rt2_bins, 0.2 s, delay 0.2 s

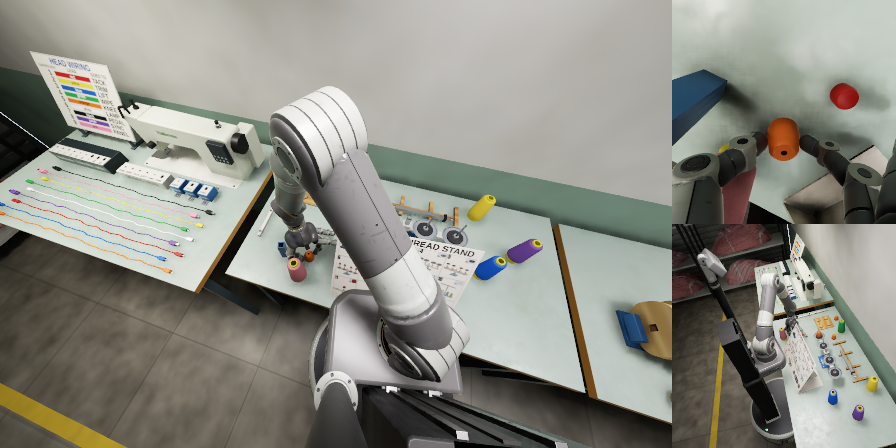R 347 300 754, -13 -13 -98, 54 -84 4, 36, tips 0 -31 176, 30 125 157, 0 28 178, -30 124 157. Base. Camera 8 162 1567, 51 4 -86, 9 -100 0

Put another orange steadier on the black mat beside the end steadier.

0 128 128 128 128 128 128 226 128 138 125 128 124 132 128 114 123 128 123 133 128 128 128
